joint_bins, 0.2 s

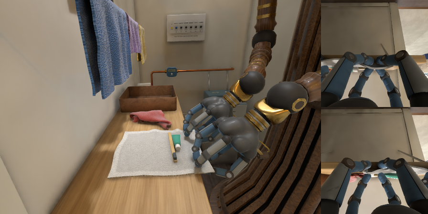R joints -35 -12 -22 88 -51 -58 31, 433 73 869, 72 0 -69, 49 71 51, 34, tips 0 -26 179, 26 0 179, 0 28 179, -28 0 179. L joints 6 -35 -2 104 6 -24 -55, 432 244 868, 71 0 -70, -50 70 -51, 17, tips 0 20 173, 16 0 171, 0 -17 171, -17 0 172. Torso joints 667. Base. Camera 534 632 1202, 3 -93 -36, -100 -2 -3

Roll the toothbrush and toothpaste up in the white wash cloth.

128 128 128 130 131 127 125 33 128 131 128 127 128 128 128 126 128 130 128 128 128 127 128 129 128 128 128 19 128 128 128 128 128 128 128 128 128 128 128 128 128 128 128 128
